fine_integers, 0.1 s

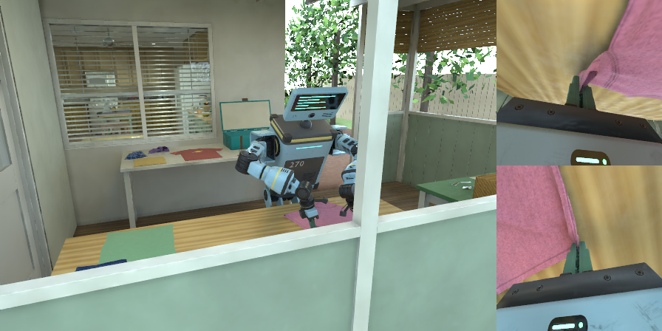R 539 -187 830, 4 25 -97, 99 -17 0, 3. L 592 80 831, 9 49 -87, -99 17 -1, 3. Base. Camera 1793 -963 1547, -91 32 -26, 34 94 -2
53866,-18657,82988,-22598,-19064,-2919,269,59192,7999,83100,-17413,20632,4618,275,0,0,0

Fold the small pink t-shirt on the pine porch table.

53989,-18662,82910,-22596,-19049,-2897,0,59321,8017,83017,-17412,20648,4640,0,0,0,0
